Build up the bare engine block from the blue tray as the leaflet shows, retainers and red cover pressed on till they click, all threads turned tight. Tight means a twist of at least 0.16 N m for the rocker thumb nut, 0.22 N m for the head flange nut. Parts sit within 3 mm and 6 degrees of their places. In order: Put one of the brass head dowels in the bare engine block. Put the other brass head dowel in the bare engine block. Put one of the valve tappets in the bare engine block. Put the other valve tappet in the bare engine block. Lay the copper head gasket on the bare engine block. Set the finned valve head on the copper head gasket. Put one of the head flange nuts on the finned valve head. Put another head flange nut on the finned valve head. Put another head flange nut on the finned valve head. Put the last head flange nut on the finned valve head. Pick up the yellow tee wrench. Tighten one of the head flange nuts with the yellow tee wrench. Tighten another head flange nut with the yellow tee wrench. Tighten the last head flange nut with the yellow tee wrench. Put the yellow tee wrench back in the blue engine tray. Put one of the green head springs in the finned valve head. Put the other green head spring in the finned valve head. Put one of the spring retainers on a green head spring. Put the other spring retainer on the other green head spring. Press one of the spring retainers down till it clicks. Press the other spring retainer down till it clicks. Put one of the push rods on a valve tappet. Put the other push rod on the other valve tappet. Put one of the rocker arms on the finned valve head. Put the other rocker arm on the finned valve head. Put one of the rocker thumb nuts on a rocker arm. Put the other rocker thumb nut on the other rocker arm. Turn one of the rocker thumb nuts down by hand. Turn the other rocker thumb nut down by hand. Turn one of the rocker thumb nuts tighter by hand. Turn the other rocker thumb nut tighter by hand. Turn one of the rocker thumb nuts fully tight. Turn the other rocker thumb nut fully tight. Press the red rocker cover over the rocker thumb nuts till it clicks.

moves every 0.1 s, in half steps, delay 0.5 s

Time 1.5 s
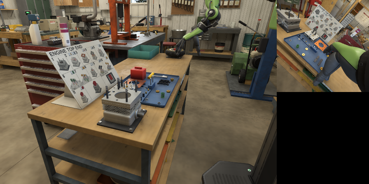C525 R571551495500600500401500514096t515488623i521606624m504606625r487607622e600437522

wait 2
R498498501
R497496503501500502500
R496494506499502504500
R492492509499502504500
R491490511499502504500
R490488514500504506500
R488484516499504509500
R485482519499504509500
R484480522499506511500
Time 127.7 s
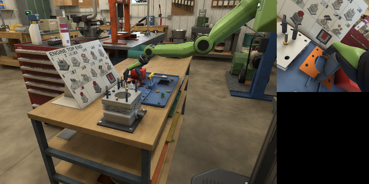C525 R492597505499600501407498536091t515494624i520596627m504603625r487614617e582535472

R500500500
hold
hold
Ri500500501r500498500
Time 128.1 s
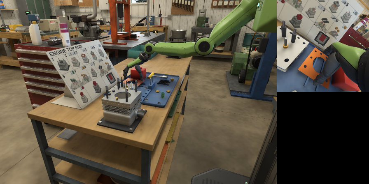C525 R492591505498600501407498537096t515486622i521607623m504608624r488609620e584536471

Rt500501500i501499501m501499500r500479501
Rt500502501i502497502m502498501r501448489
Rt500503501r502437459
Rt500502501i502499500m501498501r502458450
Rr502485465
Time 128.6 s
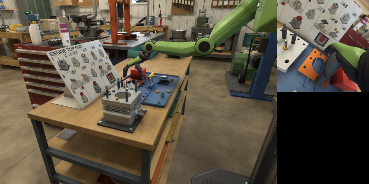C525 R492590505499600501407498537096t515485622i521609622m504609624r488610620e584536471

Rr501498487
Rr500499494
Rr500500495
R502500499t500511501i500490501m500493500
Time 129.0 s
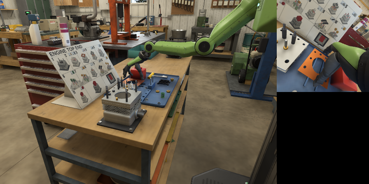C525 R492591505499600501407498537096t515487623i523606624m506607624r489545593e584536471

R508502498t500517501i500483501m500487500
R515504495t500515501i500485501m500487501
R519506494t500513500i500487500m500487500
R517506495t500513500i500487500m500488500
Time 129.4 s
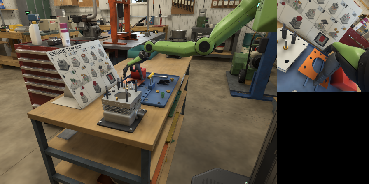C525 R492590505499600501407498537096t515487623i524606624m506606625r490540569e584536471

R517506495t500512500i500489500m500488500
R517508495t500504500i500495500m500489500
R517506495500502500500t500502500i500497500m500495500
R517506495t500502500m500496500
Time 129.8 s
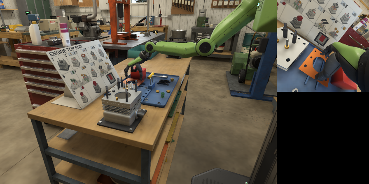C525 R493591505499600501407498537075t515503624i524590625m506595625r490540566e585538471

R517506495t500506500i500496500
R515506493t500499500i500499500m500499500
R509502495t500501500m500499500
hold
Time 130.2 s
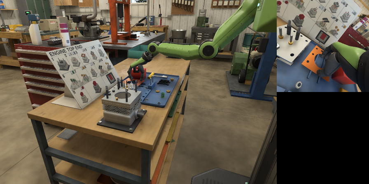C525 R497592504499600501407498537047t515516624i524577625m506579625r490540566e589541469

R500500500t500501500i500501500
hold
hold
hold
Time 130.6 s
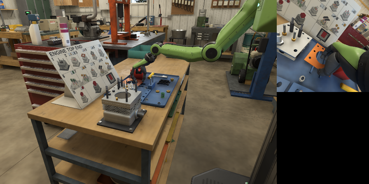C525 R501593502498600501407498538042t515518624i524574625m506576625r490540566e593544468

hold
R497512499
R496524499
R497528499
R500522500500500500500
R500514500
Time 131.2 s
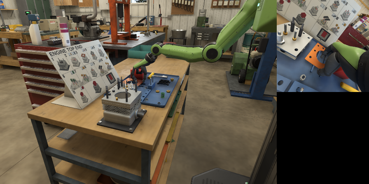C525 R501594502499600501407498538042t515518624i524575625m506575625r490540566e593544468

hold
R500500500
hold
hold
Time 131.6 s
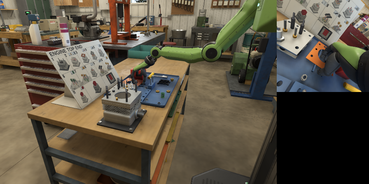C525 R501598502499600501407498538042t515518624i524575625m506575625r490540566e592544468

Rt500508500i500492500m500492500
Rt500512500i500488500m500488500
Rt500512500i500488500m500488500
Rt500504499i499498499m500498499
Rt501513496i499495498m500496498r500501498
Rt502523492i498490497m500491496r500500497
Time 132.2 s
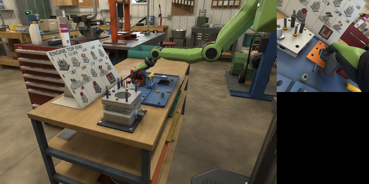C525 R501599502499600501407498538039t515520625i524573625m506573625r490540566e592544468

Rt503526490i498487496m500488495r500500497
Rt501516494i499489496r500500497
Rt500506499i499490497m500494498r500500497
Rt499504500r500500497
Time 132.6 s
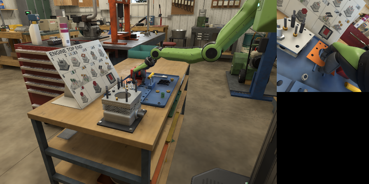C525 R501599502499600501407499538022t515528624i524565625m506565625r490540565e592544468

Rr500500497
Rt499502500i500495499m500498500r500501497
Rt499498502i500498500m500500502
Rt498495502i500499500m500502502r500501498
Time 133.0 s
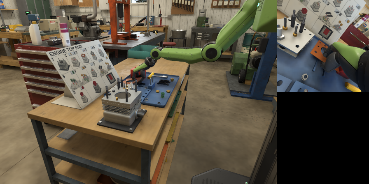C525 R501599502499600501407498538000t517547618i523556622m506554621r490540561e592544468

Rt498495502i500499500r500501498
Rt498496502i500500501r500501499
Rt501499501i500501501m500502501r500501501
Rt501499501r500500503
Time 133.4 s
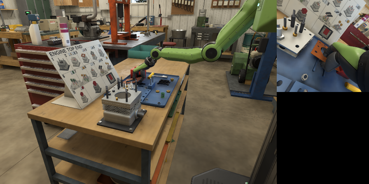C525 R501599502499600501407498538000t516545620i523555623m506552622r490541558e592544468

Rm500501501r500499503
Rt499489499i500505500m498508501
Rt500492498
Rt500492498i500505500m498507501
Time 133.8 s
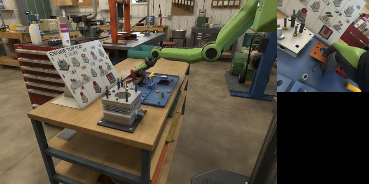C525 R501599502499600501407498538001t514539623i523555624m506554623r490542556e592544468

Rt499493499i500505500
Rt499495501i501505500m500503501
Rt500503501m500503501
Rt500504502i501501500m500503501
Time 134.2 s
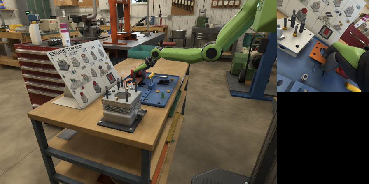C525 R501599502499600501407498538011t514533623i523559625m505560625r490541559e592544468

Rt501506501i500499500m500502500
Rt501508500m500500499
R500500500t501511499i500498499m500497498
Rt501512498i499496498m500495498
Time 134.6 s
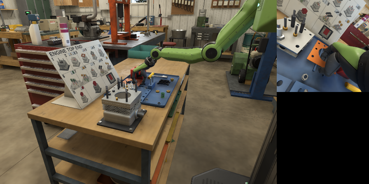C525 R501599502499600501407498538025t514525623i524565625m504565626r490541559e592544468

Rt501512496m500492497
Rt501510496i499493498m500490498
Rt500505496m500491498
R500498500t499497498i500498500m500501501e500506500
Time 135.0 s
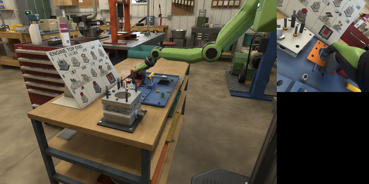C525 R501599502499600501407498538022t514530624i524566625m504567626r490541559e592544468

Rt498489501i501502502m500505502e500514500
Rt497484503i501504502m500506502e502522499
R500498500t499492503i501507502m500504501e500528500
Rt501501501i500503500m500504500e500532500
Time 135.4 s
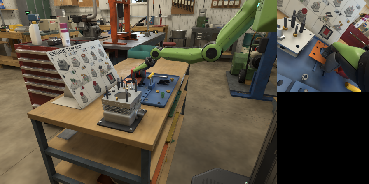C525 R501599502499600501407499538007t515539621i524562623m504559623r490541559e592544468

Rt502506500i500500499m500503500e500536500
Rt502509500e498538501
Rt502511499i500498500e496538501
Rt502512499i499497500m500497500e496538501
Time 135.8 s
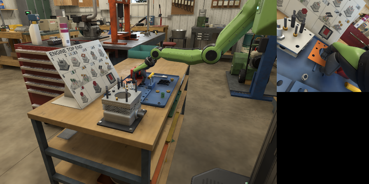C525 R501599502499600501407498538023t512526623i524564625m504564625r490541559e592546468

Rt502512497i498494499m500494499e494538502
Rt502511496i498491497m500491498e494538502
Rt501507496i498490497m500490497e492536502
R500500500t500504497i499489497m500490497e492532502
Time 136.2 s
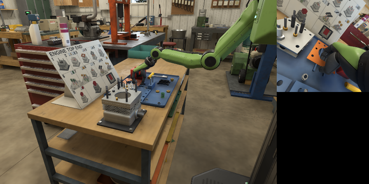C525 R501599502498600501407498538022t514530624i525567625m504568626r490541559e592556468

R500500500e494526502
Re494522502
Re494516502
R500500500e496514501
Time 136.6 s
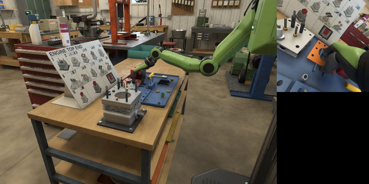C525 R501599502498600500407498537021t514530624i524566625m504566626r490541559e591564468

Re496518501
hold
hold
hold
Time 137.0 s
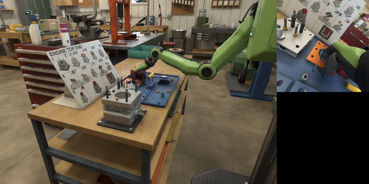C525 R501599502499600500407498537021t513526623i524562624m504562625r490541559e591567468

hold
hold
hold
hold
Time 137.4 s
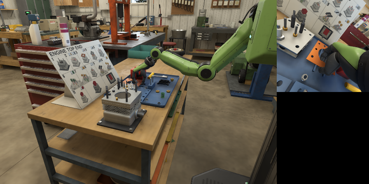C525 R501599502498600500407498538021t513526623i524562624m504562625r490541559e590569469

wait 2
R500496500
R500494500
R500492500
R500492500
R500494500
R500496500
Rt499501501i501510502m500506501
Rt499498503m500507502
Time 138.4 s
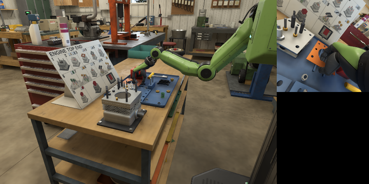C525 R501599502499600500407499537021t513526623i524562624m504562625r490541559e590569469

Rt499495503i501511502
Rt500498501i500502500m500503501
Rt500500499i500497499m501502500
Rt500502499
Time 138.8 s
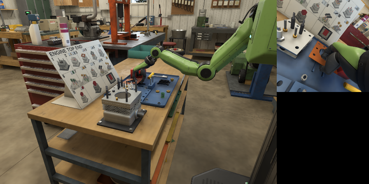C525 R501598502499600500407499538009t514533622i523558623m504558623r490541559e590569469

Rt501503498i500497500m500499500
Rt501504497
R500500500499500496500t501504497i500497501
R498498501497500490500i500496500
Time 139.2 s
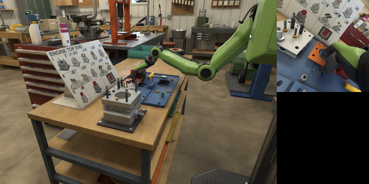C525 R501597502499600500407498538023t513529625i524569625m504566626r490541559e590569469

R498498501496500489500t500501500i499496499
R498498501494500489500t500499501
R498500501494500489500t499499503i499500499
R496496501497500490500t499499503i500502499
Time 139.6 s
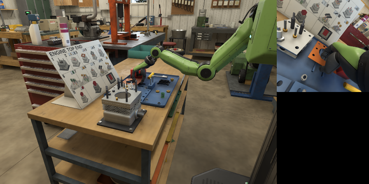C525 R501597502499600500407498538019t513532623i524566625m504566626r490541559e590569469

R498498501497500490500t499499502i501504499
R498498501496500489500i501504500
R498498501494500489500i502503501
R496498501497500490500t501501498i501500501m500499499
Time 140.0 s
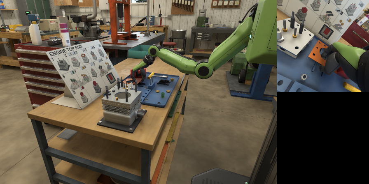C525 R501597502506600497407506537017t514532622i524563624m504566626r490541559e587566470

R498500501496500489500i500498500
R498498501496500489500t501502498i499497500m500498499
R498498501497500490500t500502498m500498499
R498498501497500490500m500499500
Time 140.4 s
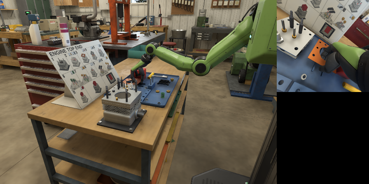C525 R500597502513599494408515537021t513530625i524567624m504566626r490541559e583563472

R498498501
R500500500499500498500t500501501m500501501
Ri499499500
Rt500501502i499498499
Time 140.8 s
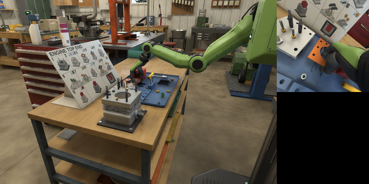C525 R500597502521597491410523536020t513531623i525566624m504565625r490541559e579558474

Rt500500501i499497499
Rt500499500i499497499
Ri500497500
Ri501498500
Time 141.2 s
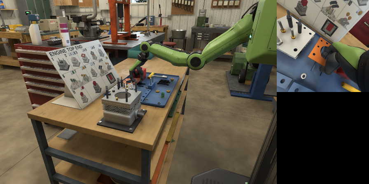C525 R500597502525596489411527536018t513532623i524566625m504564625r490541559e577556475

Ri501500501
R500498500i501502501
Rt500502499i501503500e496506501
Rt501502499i500503499e494512502
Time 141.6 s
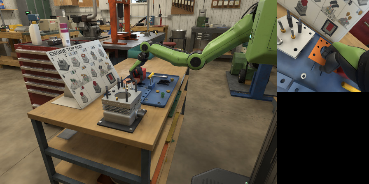C525 R500597503525596489411528536018t513531624i523564624m504565626r490541559e577556475

R498498501i500503499e492520502
Ri499501499e492524502
Rt500499501i499498500e492526502
Re492526502
Ri500496500m500500499e492524502
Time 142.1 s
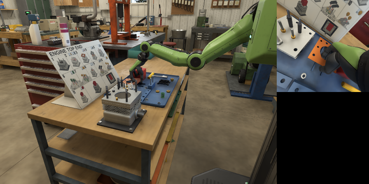C525 R500597502526596489411528536019t513531623i525566625m504565626r490541559e577557475

R501500497i500495501e492520502
Ri500495500e494514502
Rt500501499i500495500
Rt500502498i499497498
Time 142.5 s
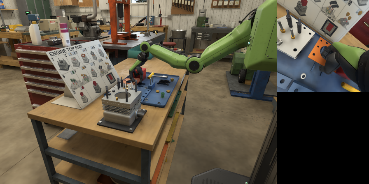C525 R500597503525596490411527536019t514532623i524567624m504565626r490541559e576561475

R500500500t500504498i499501499m500500501
Rt500505498i499505500
Rt501505499i500506499
Rt501504500
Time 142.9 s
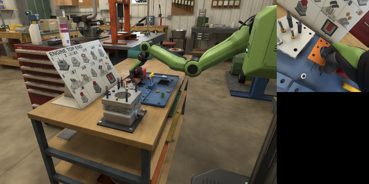C525 R500597502525596489411527536019t513530624i524564625m504565625r490541559e575566475

Rt500501500i501500500
Rt499498500i500497501
Rt499495499
Rt498493499i500496500
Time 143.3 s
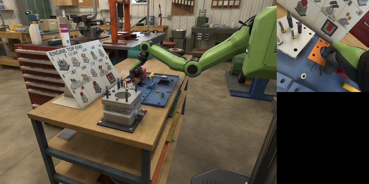C525 R500597502525596489411527536018t513532622i524565624m504565626r490541559e574566476

Rt499496500i500495500
Rt500501500i500495499
hold
Rt501505501i500498499
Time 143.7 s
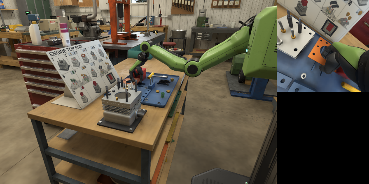C525 R500597502525596489411527536018t514533622i524567624m504565626r490541559e574566476

Rt502508500i500500499
Rt502510500i499502500
Rt502510498i499502499
Rm500499498
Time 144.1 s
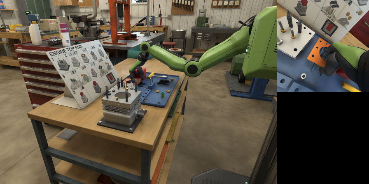C525 R500597503525596489411527536022t512527622i524563625m504565626r490541559e574566476

Rt501505497i499497499m500498498
hold
hold
hold
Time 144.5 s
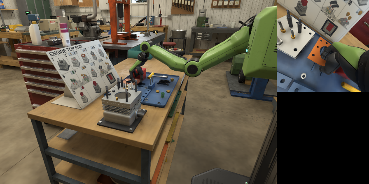C525 R500597503525596489411528536018t513533623i524567625m504566626r490541559e574566476

hold
hold
hold
hold
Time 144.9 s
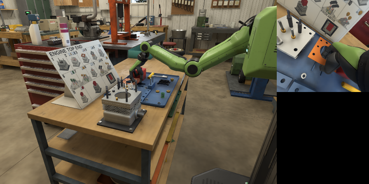C525 R500597502525596489411528536017t514534622i523567624m504565625r490541559e574566476

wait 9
Rt501494502i500503501m502501500r500499507
Rt501498502i500501501m502499500r500499505
Rt501504500i500498500m501497499r500501500
Rt501507499m500496499r500500497
Rt501507499i500496500m500495499r500500497
Ri500496499r500500497
Rt500502500
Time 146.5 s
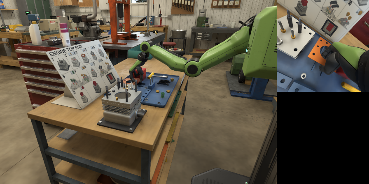C525 R500597503525596489411527536020t514532622i523568625m505566625r490540563e574566476

Rt499500500i500498500r500501497
Rt499498501i500500501m500500501
Rt499497501r500501499
Rt500498501r500500501
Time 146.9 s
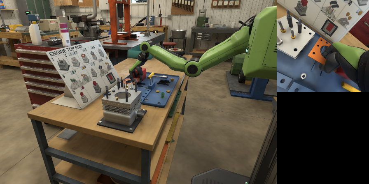C525 R500597503525596489411527536011t516537622i523565625m506561624r490541561e574566476

Rr500500503
Rr500499503
R500500500499500498500t500496501m500503501r500499506
R500500500498500494500t500494501i500501501m500505501r500499505
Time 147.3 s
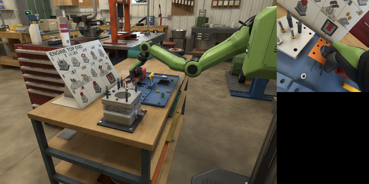C525 R500597503525596489411527536012t515536623i524565625m506560624r490542558e574566476

R498498501498500492500i500501500r500499504
R498498501498500492500t500497500
R498498501498500492500r500500501
R500498500498500492500
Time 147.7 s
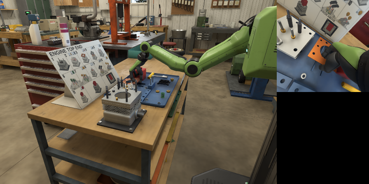C525 R500597503526596489411528536013t515534624i524565625m506560625r490541561e574566476

R498498501498500492500
R498500501498500492500
R497498499498500492500i500499500
R499498498498500492500
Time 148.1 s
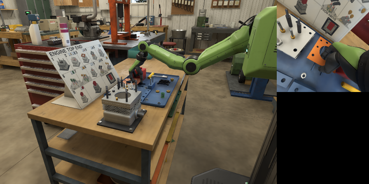C525 R500597503531594487412533535022t515529625i524566625m506565626r490540566e573563476

R500498500498502492500
R500500500498502492500
R498500501498500492500
R498498501498500492500
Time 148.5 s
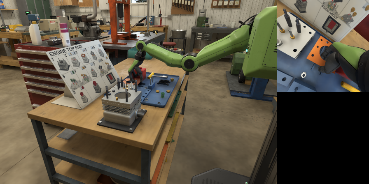C525 R500597503537592485415540534022t515528625i524566625m506565626r490540566e570558478

R498498501498500494500
R500500500498500494500
R500500500498500494500
R498498501498500494500
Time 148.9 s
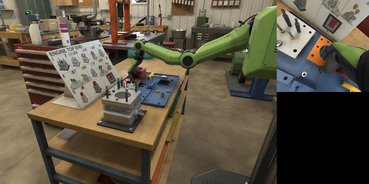C525 R500596503541590483417545533022t515528624i524566625m506565626r490540566e568555478

R498500501498500494500
R498500501499500496500
R500500500499500496500
R500498500499500496500
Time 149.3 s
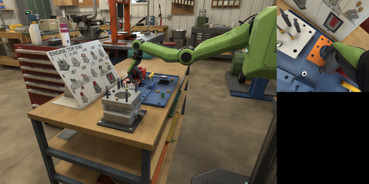C525 R500596503546587481419550532022t515528624i524565625m506565626r490540566e565550480

R500498500499500496500
R498500501499500496500
R498500501499500496500
hold
